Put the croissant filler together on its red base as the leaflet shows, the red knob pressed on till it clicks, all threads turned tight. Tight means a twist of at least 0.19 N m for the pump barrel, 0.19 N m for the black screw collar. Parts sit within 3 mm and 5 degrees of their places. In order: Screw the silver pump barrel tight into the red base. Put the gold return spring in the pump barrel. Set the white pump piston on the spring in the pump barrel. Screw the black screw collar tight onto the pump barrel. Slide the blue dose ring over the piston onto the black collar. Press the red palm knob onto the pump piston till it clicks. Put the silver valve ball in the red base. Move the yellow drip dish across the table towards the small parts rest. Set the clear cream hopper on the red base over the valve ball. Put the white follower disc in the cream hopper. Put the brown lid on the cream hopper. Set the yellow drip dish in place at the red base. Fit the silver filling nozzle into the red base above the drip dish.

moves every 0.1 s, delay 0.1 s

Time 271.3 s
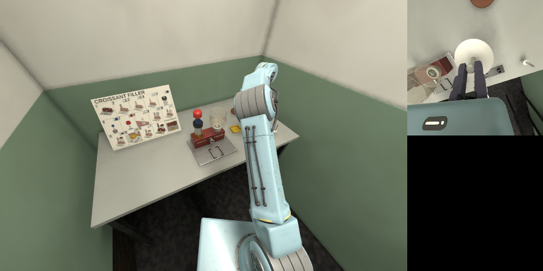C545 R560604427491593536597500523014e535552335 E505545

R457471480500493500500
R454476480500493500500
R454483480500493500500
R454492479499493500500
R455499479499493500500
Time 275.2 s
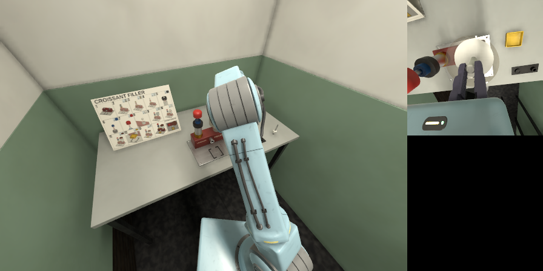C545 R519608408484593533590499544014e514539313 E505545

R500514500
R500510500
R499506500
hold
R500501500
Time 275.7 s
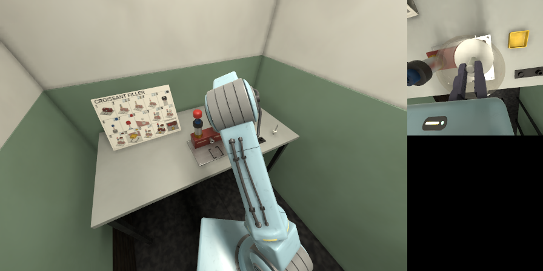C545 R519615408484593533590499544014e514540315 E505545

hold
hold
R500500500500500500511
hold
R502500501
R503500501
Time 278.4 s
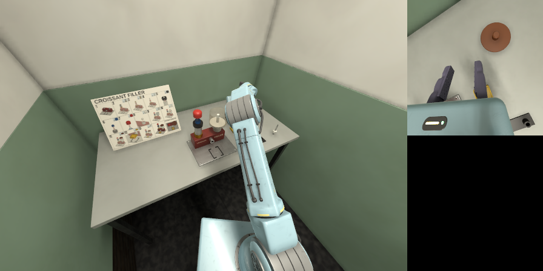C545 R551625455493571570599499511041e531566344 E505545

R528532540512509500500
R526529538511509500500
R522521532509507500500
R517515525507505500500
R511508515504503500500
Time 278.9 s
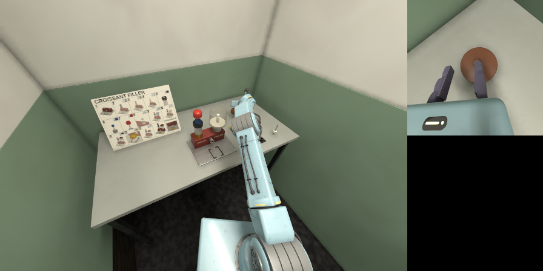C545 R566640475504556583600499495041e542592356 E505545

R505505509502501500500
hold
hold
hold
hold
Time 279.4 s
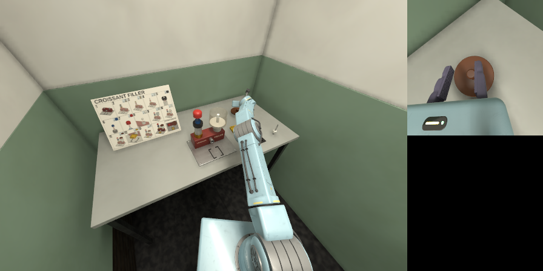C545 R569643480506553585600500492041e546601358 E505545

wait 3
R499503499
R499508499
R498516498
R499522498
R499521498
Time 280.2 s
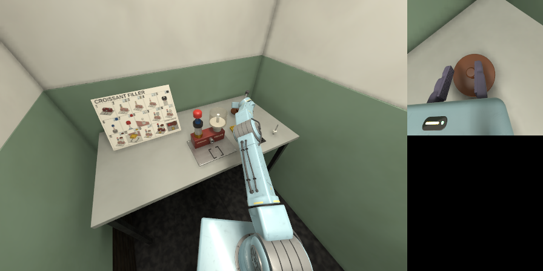C545 R568646479507553585600500492041e545602358 E505545

R499518499
R499511500
R499507500500500501489
R499503500
R498501500
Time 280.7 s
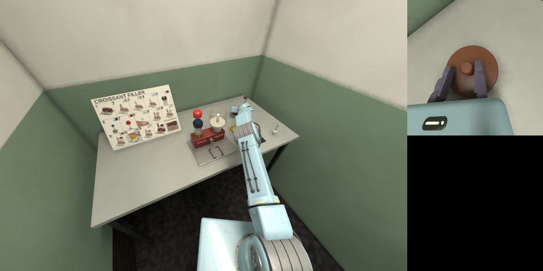C545 R568654479506553585600500492038e546605359 E505545

hold
R499499500
R500499500500500500469
hold
hold
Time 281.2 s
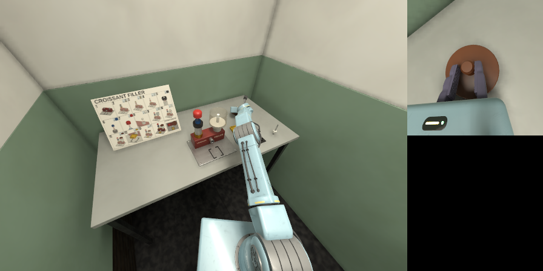C545 R567654479506553585600500492024e546605359 E505545

hold
hold
hold
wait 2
R500499500
R500495500
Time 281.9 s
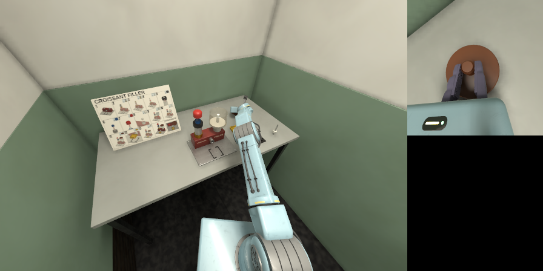C545 R567654479506553585600500492022e546605359 E505545

R499488500
R499480500
R499472499
R499466496499499499500
R494465488497495499500e491466493
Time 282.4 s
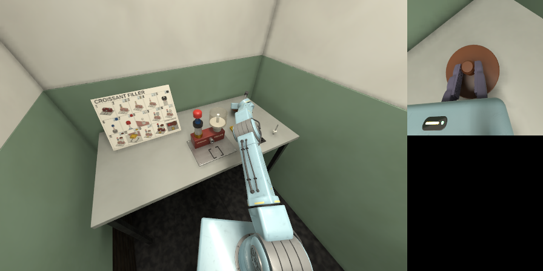C545 R567645478506553584600500493022e545600358 E505545

R489466481495490499500
R481467472492486500500
R476468466490483499500
R473468462489480499500
R472468460489479499500
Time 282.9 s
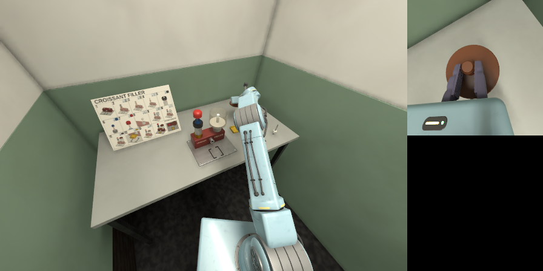C545 R558626465488563576599498517022e541577351 E505545

R472468459492477499500
R470466459495475499500
R472466459497474500500
R471467460499473501500
R470468459501472502500
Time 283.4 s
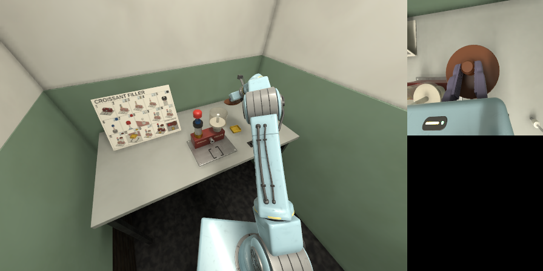C545 R543608443459571558582500558022e541555338 E505545

R470471457502473503500
R469479456503476505500
R469488455503479506500
R469498455504482508500e502481478
R470503456504484509500
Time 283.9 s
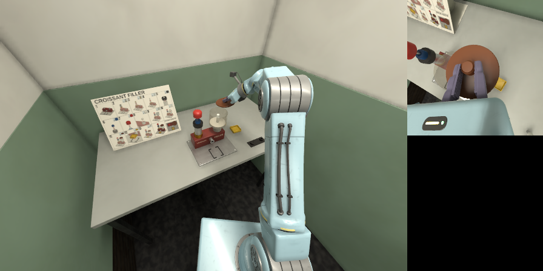C545 R526597419433564538549500587022e546541325 E505545

R473505462503487508500
R480504471503491506500
R487504481502494504500
R494502491
R498501497500499501500
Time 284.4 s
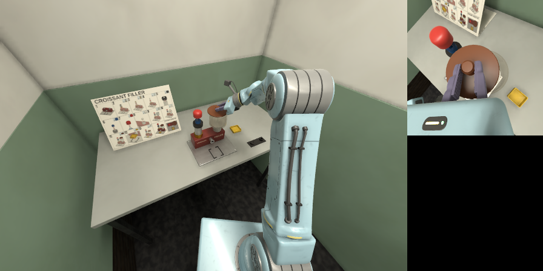C545 R516599403420553528533500594022e546534317 E505545

hold
hold
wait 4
R502500503
R504501508
R506503513
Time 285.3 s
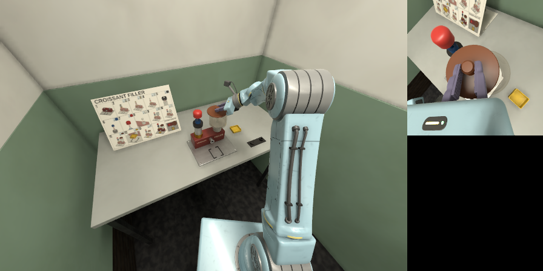C545 R515599404420553528532500595022e547535317 E505545

R507505516500499500500
R506508512
R504509506
R501508502
R500508500
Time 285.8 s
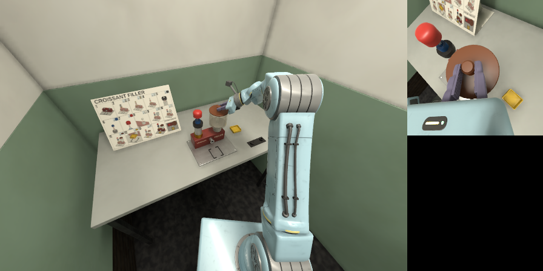C545 R518602409420553527532500595022e548539323 E505545

R500507500
R500504500
hold
hold
R500500500500500500511
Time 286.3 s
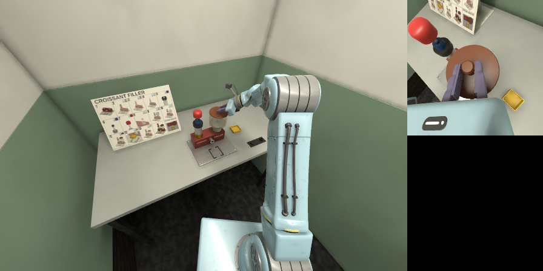C545 R518605410420553527532500595022e548540324 E505545

hold
R501500502
R501500503
hold
hold
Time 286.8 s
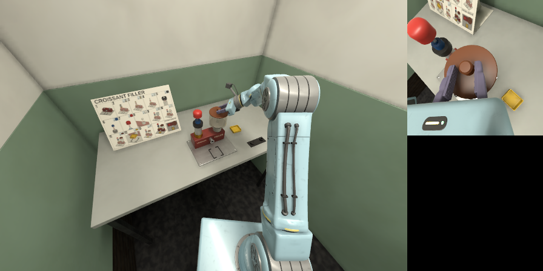C545 R519605410420553527532500595034e548540325 E505545

hold
R500498500
R500495500
R501490500500500499500
R502485501500499499500
R508483502499497496500
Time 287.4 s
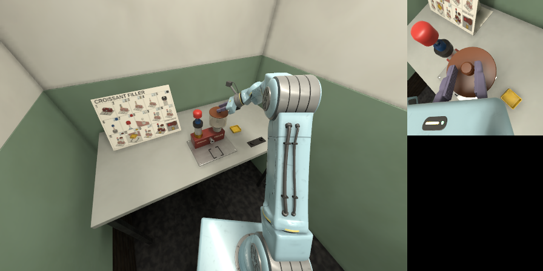C545 R519602410420554527531499595034e548540324 E505545

R516486504498496493538
R524496507497493488500
R531509512497489483500
R536523517496487480500
R537533520497486478500
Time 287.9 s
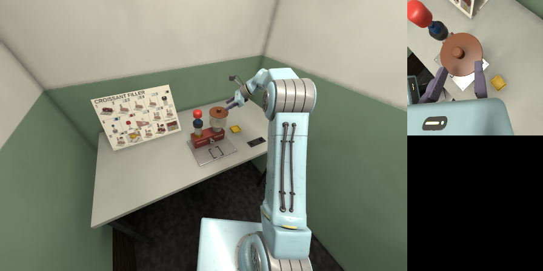C545 R531600415430570514518498598060e550543328 E505545

R531540521498485477500
R525545520499485476500
R519549519500485476500
R514551518502485476500
R511551518503485477500
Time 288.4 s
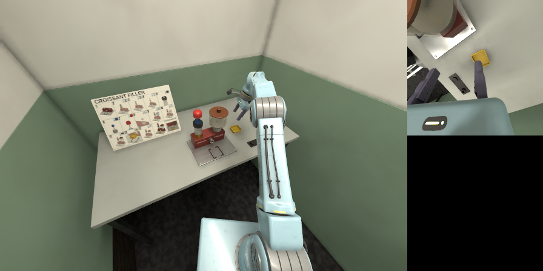C545 R545624425465594497489499599072e551565345 E505545

R509548517504486479500
R508541514504488482500
R505530511504491487500
R503518507502495492500
R501509503501498496500
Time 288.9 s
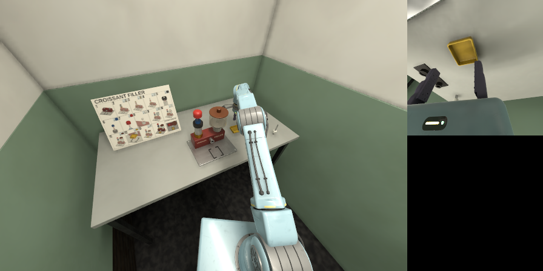C545 R550645433497600499468500595072e543580352 E505545

R501504501501499498500
hold
hold
hold
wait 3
R499503500
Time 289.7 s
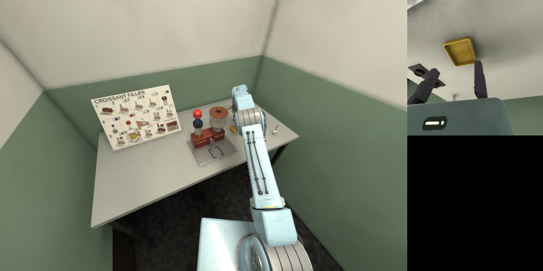C545 R550646433500600500467500594072e542581353 E505545

R499507499
R498514499
R498519500500499500500
R499521500
R500519500
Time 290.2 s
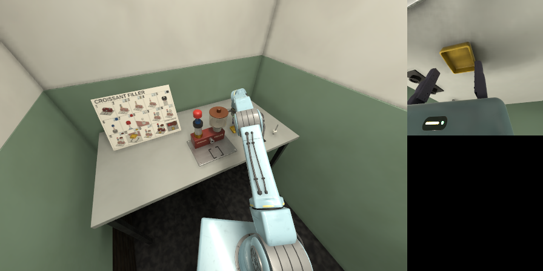C545 R549652433500600500466500594072e541583354 E505545

R500513500
R500506500500500500490
R500501499
R501500498
R501500498
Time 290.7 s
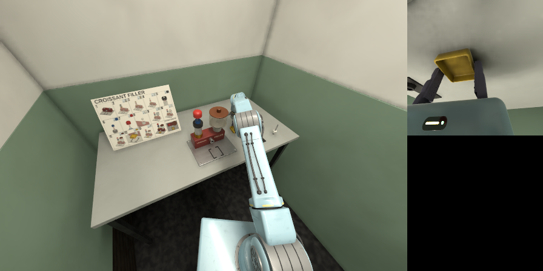C545 R550658433500600500466500594062e541585354 E505545

hold
hold
R500500500500500500460
R500500500500500500460
R500500500500500500460
R500500500500500500460
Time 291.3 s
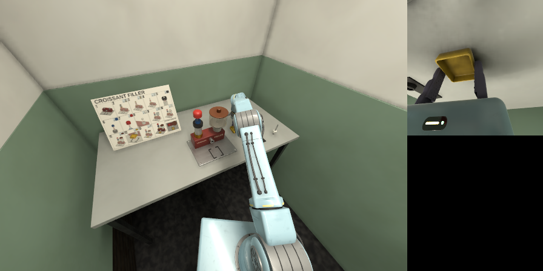C545 R550658432500600500466500594055e541584354 E505545

R500500500500500500490
R500500500500500500490
R500500500500500500490
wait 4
R500498500
R500496500
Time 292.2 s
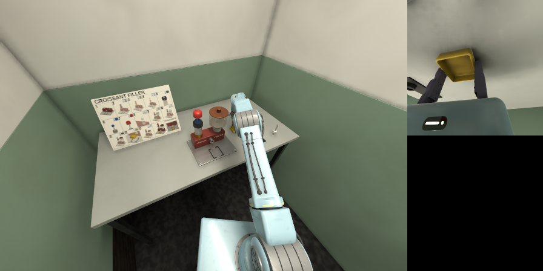C545 R550658432500600500466500594054e541584354 E505545

R500491499
R501486498500499500500
R504480494500497500500
R508476488500494500500
R514476479499490500500
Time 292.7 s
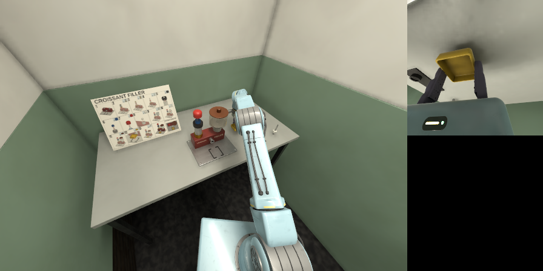C545 R551652431500600500464500593054e541580352 E505545

R520478471499485500500
R522482464500481500500
R520485460500478500500
R510489459499475500500
R499495461499473500500
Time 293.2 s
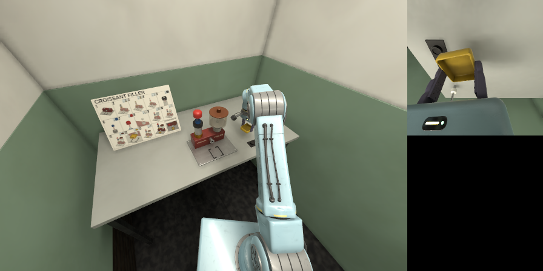C545 R561640413500600501434499575054e546558341 E505545

R486501463499469500500
R476504464499466500500
R467507465500466500500
R462509467500468500500
R458509471499472500500
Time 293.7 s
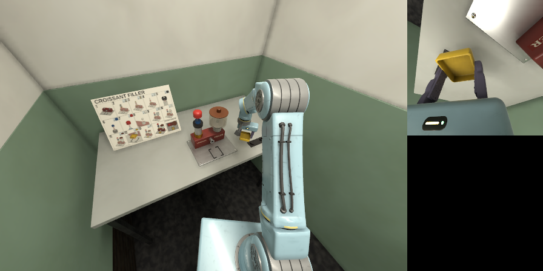C545 R550642393500600500403500525054e546543328 E505545

R455509475499475500500
R454509477500477500500
R453510478500478500500
R454509479500480500500
R457508481500482500500
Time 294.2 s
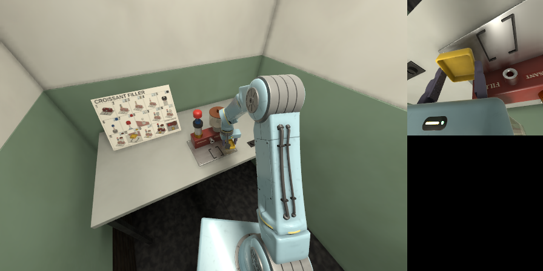C545 R525647379500600500402500479054e538539322 E505545

R465507484500485500500
R474505488500488500500
R485503493500493501500
R492502496500497501500
R497501499
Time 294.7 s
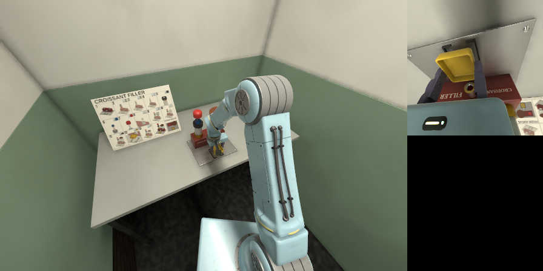C545 R510650372500600500409500458054e531539321 E505545

hold
hold
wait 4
R500502500
R500505500500499499500
R500508500
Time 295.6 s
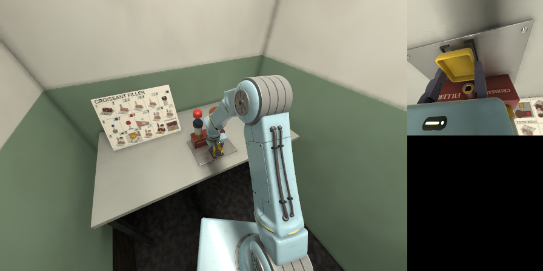C545 R510650372500600500409500458054e531539321 E505545

R500510501
R500509500
R500507500
R500505500
R500505500
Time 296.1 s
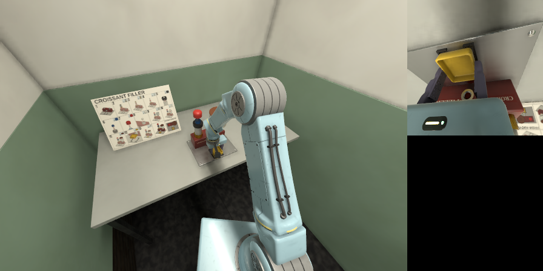C545 R510654373501600501410501457054e529541323 E505545

R499505500499500501500
hold
hold
R500503499
R500502499
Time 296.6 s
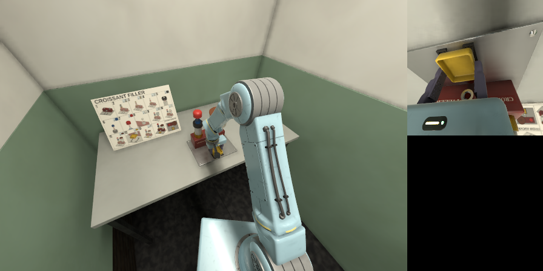C545 R510655373502600501410503457054e528541323 E505545

R500498500
R500495500
R500494500
R500495500
hold
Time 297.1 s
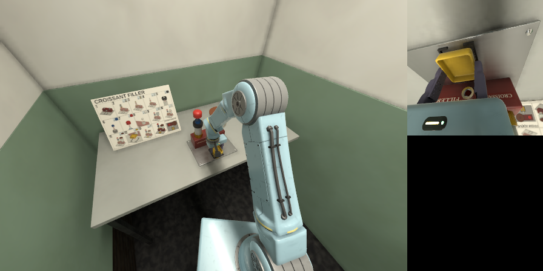C545 R510653373501600500410501457054e530540322 E505545

R500499500
hold
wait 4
R500502499
R500504499
R500506500
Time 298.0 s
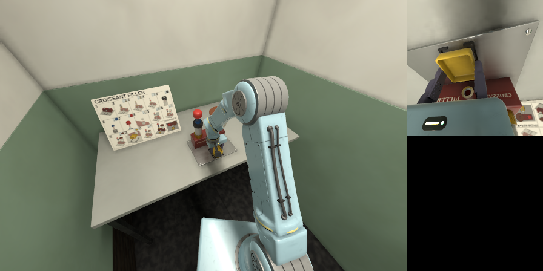C545 R510653372501600500410501457054e530540322 E505545

R500508500
R500507500
R500504500
hold
hold
R500501500499500500511
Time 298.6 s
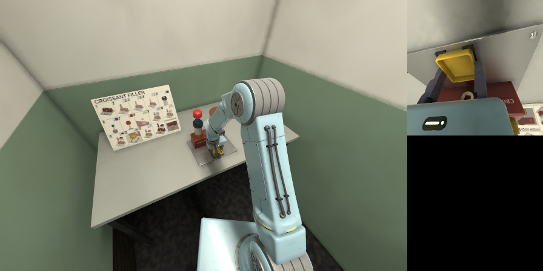C545 R510656373500600500410501457054e529542324 E505545

R500500500500500500500
R498500499
R497500498
hold
hold
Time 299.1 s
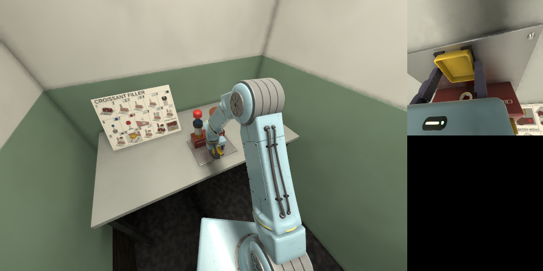C545 R509656372500600500410501457066e529542323 E505545

hold
R500498500
R500496500
R501491500
R503485500499500500500
R508480500498498499500
